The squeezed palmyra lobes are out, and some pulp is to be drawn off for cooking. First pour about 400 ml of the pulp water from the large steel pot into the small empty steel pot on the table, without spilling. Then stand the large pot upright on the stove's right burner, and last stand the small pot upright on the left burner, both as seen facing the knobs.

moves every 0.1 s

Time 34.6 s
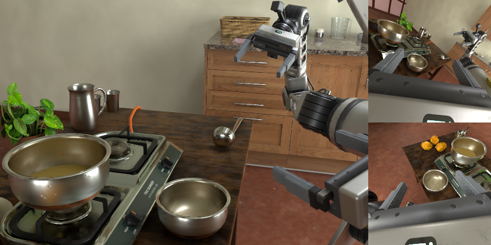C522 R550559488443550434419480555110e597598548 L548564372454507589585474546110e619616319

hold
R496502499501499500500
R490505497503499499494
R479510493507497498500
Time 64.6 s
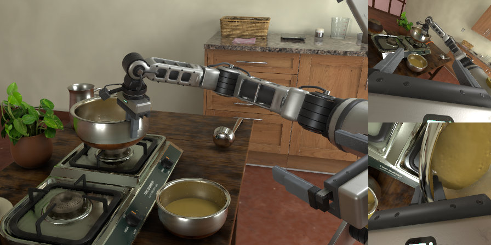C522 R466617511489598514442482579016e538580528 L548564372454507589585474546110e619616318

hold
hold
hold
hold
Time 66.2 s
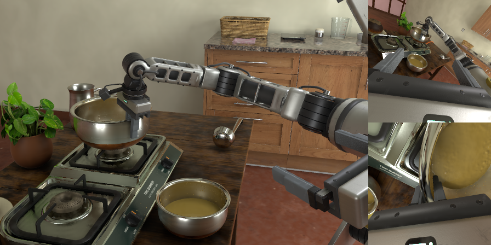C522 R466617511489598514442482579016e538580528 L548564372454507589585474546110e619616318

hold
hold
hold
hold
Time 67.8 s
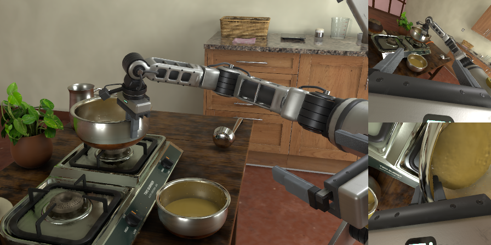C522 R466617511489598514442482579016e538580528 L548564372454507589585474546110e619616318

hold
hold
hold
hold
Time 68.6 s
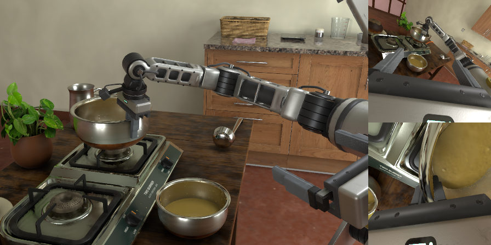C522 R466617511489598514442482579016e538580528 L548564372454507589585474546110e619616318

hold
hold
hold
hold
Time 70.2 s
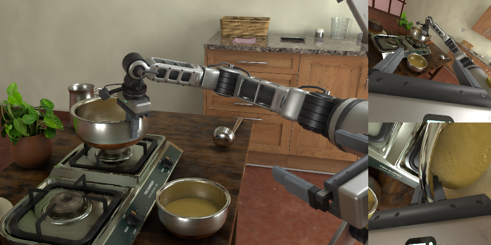C522 R466617511489598514442482579016e538580528 L548564372454507589585474546110e619616318

hold
hold
hold
hold
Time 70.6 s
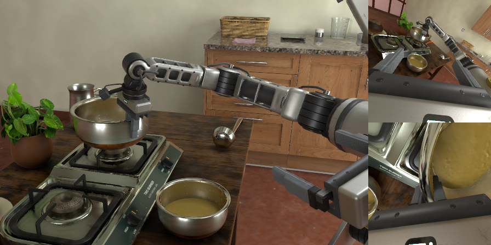C522 R466617511489598514442482579016e538580528 L548564372454507589585474546110e619616318

hold
hold
hold
hold
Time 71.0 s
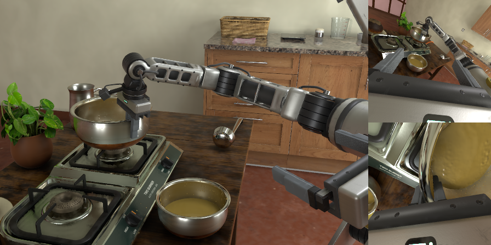C522 R466617511489598514442482579016e538580528 L548564372454507589585474546110e619616318

hold
hold
hold
hold
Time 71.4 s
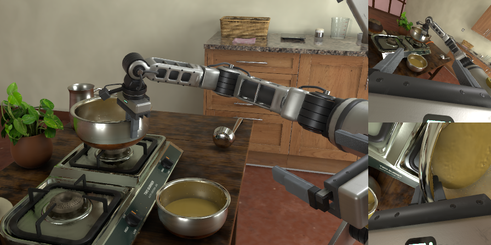C522 R466617511489598514442482579016e538580528 L548564372454507589585474546110e619616318

hold
hold
R499501501500500500540
R499501501500500500540
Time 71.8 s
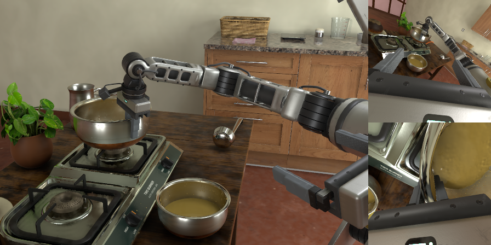C522 R466617511490599513442484579037e537580528 L548564372454507589585474546110e619616318

R500501500501500500538
hold
R500498500
R501491499
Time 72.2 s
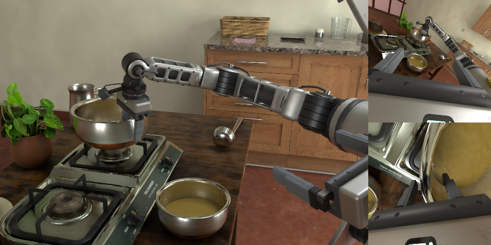C522 R466617511490598514442483579059e537580528 L548564372454507589585474546110e619616318

R502481497
R504467495
R507461492498501501500
R514467486494502503500
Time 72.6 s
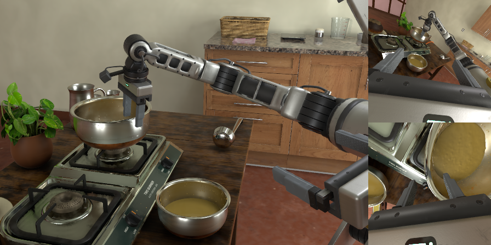C522 R468603508488599512443484580060e536577526 L548564372454507589585474546110e619616318

R519482480490502505500
R522501477487503507500
R524515476485504507500
R525522476484504507500
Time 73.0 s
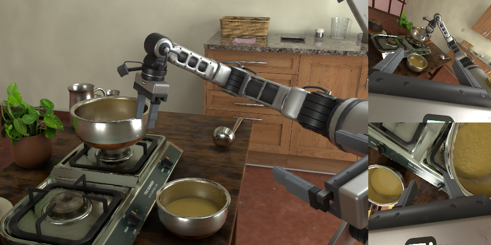C522 R478604498478597494448494585060e544581534 L548564372455507589585474546110e619616318

R524524476483504507500
R524525476483504507500
R524525476484503508500e537522518
R524526476484503508500
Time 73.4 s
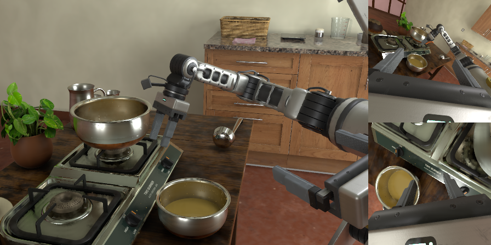C522 R488614488466590473452508587060e558589543 L548564372455507589585474546110e619616319

R524525476483503507500
R524525477484504507500
R523523478485504507500
R518517483489502505500
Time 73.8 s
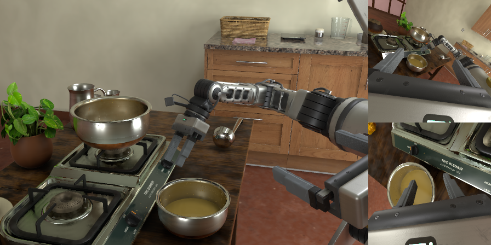C522 R498624478455578456455523587060e575597547 L548564372455507589585474546110e619616319

R511511490493501503500
R505505495496500501500
hold
R500500500500500500500
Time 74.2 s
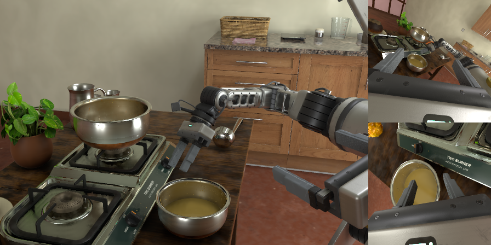C522 R500626476454575453455526585060e580599548 L548564372455507589585474546110e619616319

hold
hold
hold
hold
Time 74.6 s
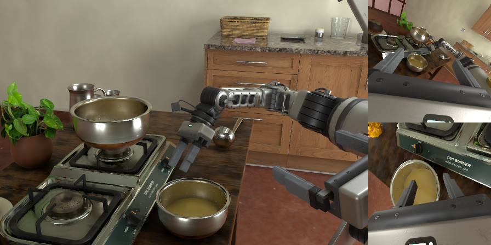C522 R500626476453575453455526586060e580599548 L548564372454507589585474546110e619616319

hold
hold
hold
hold
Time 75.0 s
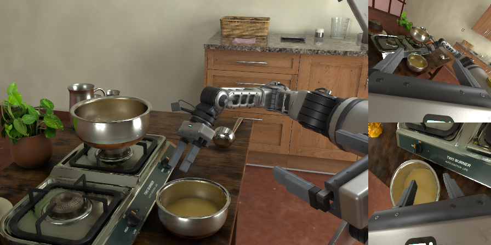C522 R500626476453575453455526586060e580599548 L548564372454507589585474546110e619616319

hold
hold
hold
hold
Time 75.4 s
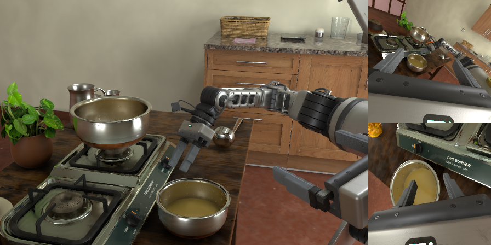C522 R500626476453575453455526586060e580599548 L548564372454507589585474546110e619616319

hold
hold
hold
hold
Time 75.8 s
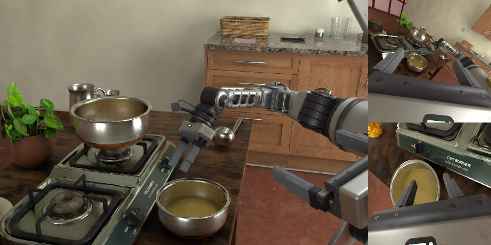C522 R500626476453575453455526586060e580599548 L548564372454507589585474546110e619616319

hold
hold
hold
hold
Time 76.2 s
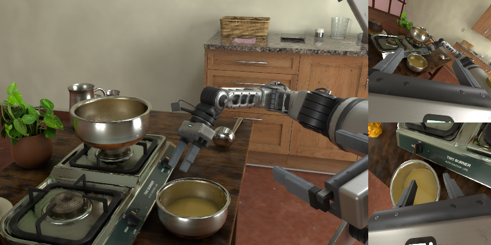C522 R500626476453575453455526586060e580599548 L548564372454507589585474546110e619616319

hold
hold
hold
hold
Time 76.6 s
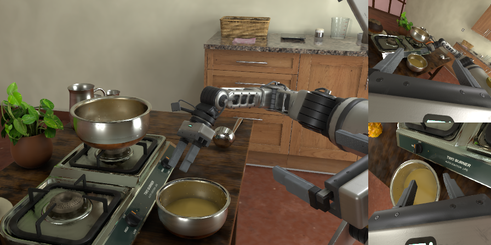C522 R500626476453575453455526586060e580599548 L548564372454507589585474546110e619616319

hold
hold
hold
hold
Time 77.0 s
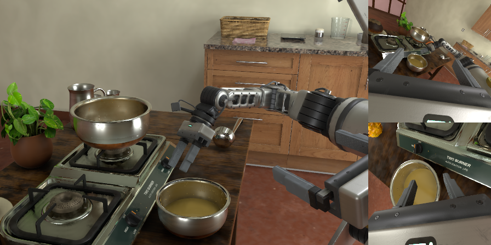C522 R500626476453575453455526586060e580599548 L548564372454507589585474546110e619616319

hold
hold
hold
hold
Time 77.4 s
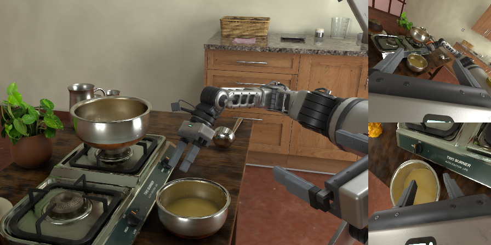C522 R500626476453575453455526586060e580599548 L548564372454507589585474546110e619616319

hold
hold
hold
hold
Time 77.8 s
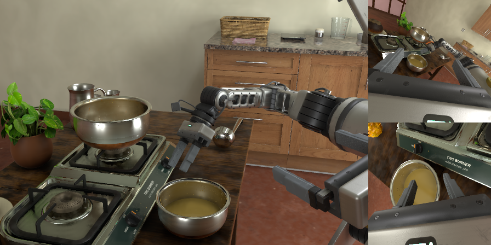C522 R500626476453575453455526586060e580599548 L548564372454507589585474546110e619616319

hold
hold
hold
hold
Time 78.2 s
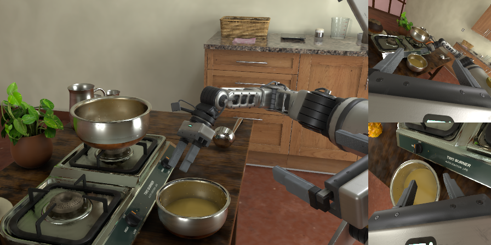C522 R500626476453575453455526586060e580599548 L548564372454507589585474546110e619616319

hold
hold
hold
hold
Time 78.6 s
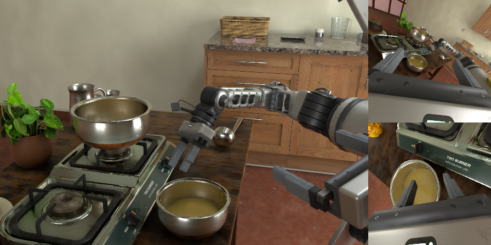C522 R500626476453575453455526586060e580599548 L548564372454507589585474546110e619616319

hold
hold
hold
hold
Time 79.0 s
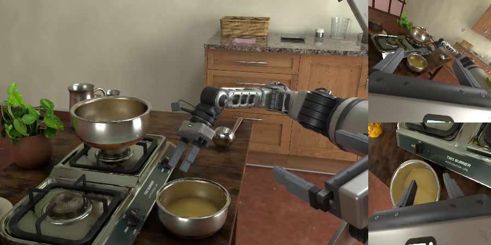C522 R500626476453575453455526586060e580599548 L548564372454507589585474546110e619616319

hold
hold
hold
hold
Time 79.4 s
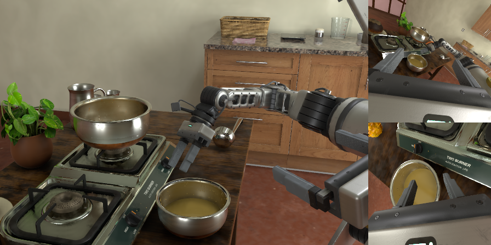C522 R500626476453575453455526586060e580599548 L548564372454507589585474546110e619616319

hold
hold
hold
hold
